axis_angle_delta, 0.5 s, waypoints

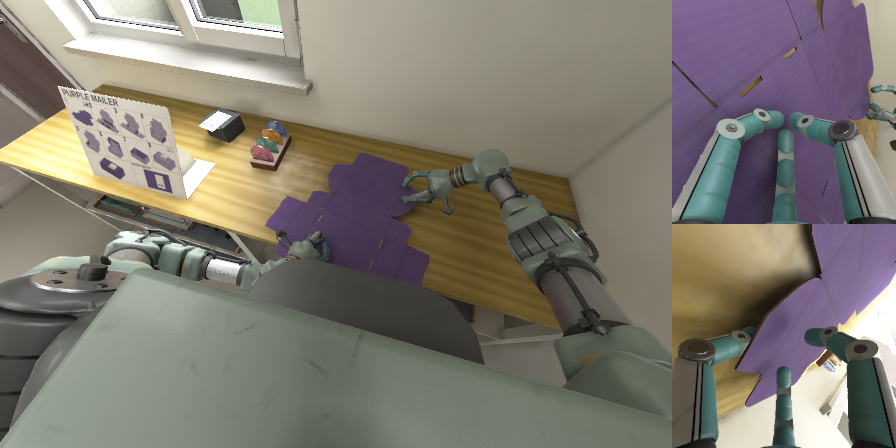R 620 -97 49, 0 70 -71, -4 71 70, 53, tips 0 -37 146, 29 17 147, -29 16 147. L 379 145 17, 78 -21 -59, 58 -9 81, 10, tips 0 15 146, 12 -2 145, -12 -4 145. Base. Head 15 59. Camera 89 17 660, 49 13 -86, 26 -97 0

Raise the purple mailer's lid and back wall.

right position: -0.1 0.5 2.5; rotation: -0.07 -0.46 0.88 8.8; gripper: 5.0; thumb: 0.0 0.4 0.0; index: 0.0 0.0 0.0; middle: 0.0 0.0 0.0
left position: 0.1 0.0 -0.6; rotation: -0.23 0.97 0.04 0.5; gripper: 2.4; thumb: 0.0 0.1 0.0; index: 0.3 -1.6 0.4; middle: -0.1 -1.2 0.3
base: 0.0 0.0 0.0
head: -0.1 0.0
